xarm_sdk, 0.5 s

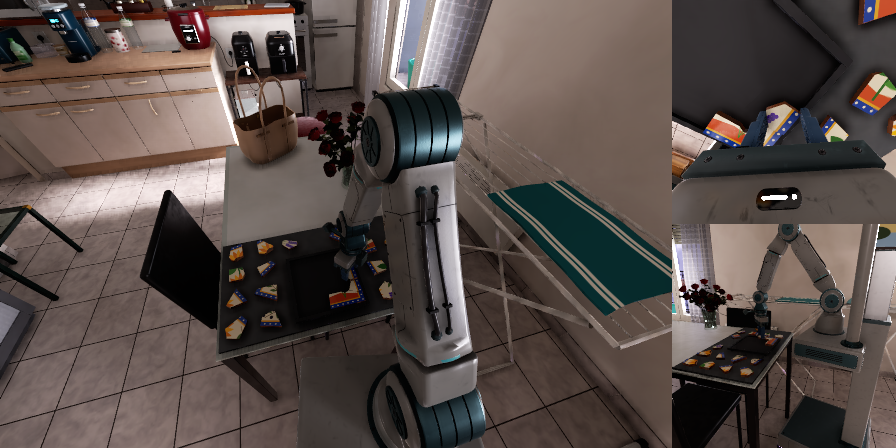R 434 85 800, 0 0 -100, 80 -60 0, 47. Base. Camera 3 147 1490, 68 -3 -74, -4 -100 0
arm.set_servo_cartesian([433.6, 85.4, 800.5, 179.8, 0.0, 52.8])
arm.set_gripper_position(362)
base.move(0.0, 0.0, 0.0)

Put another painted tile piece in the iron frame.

arm.set_servo_cartesian([433.7, 83.3, 792.9, 179.8, 0.0, 52.9])
arm.set_gripper_position(331)
base.move(0.2, 0.0, 0.0)
